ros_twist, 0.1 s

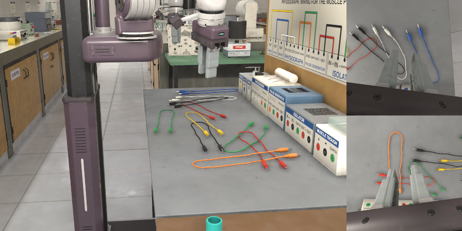R 241 -469 1048, -1 19 -98, -40 90 18, 24. L 245 456 1042, -1 -17 -99, 46 87 -16, 24. Base. Camera 72 -1463 1217, 8 96 -28, 100 -8 -1

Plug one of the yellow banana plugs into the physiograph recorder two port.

right_twist: {linear: {x: 0.000, y: 0.000, z: 0.000}, angular: {x: 0.00, y: 0.00, z: 0.00}}
right_gripper: {position: 0.024}
left_twist: {linear: {x: 0.100, y: -0.219, z: -0.070}, angular: {x: 0.04, y: -0.07, z: -0.42}}
left_gripper: {position: 0.024}
cmd_vel: {linear: {x: 0.000, y: 0.000}, angular: {z: 0.00}}
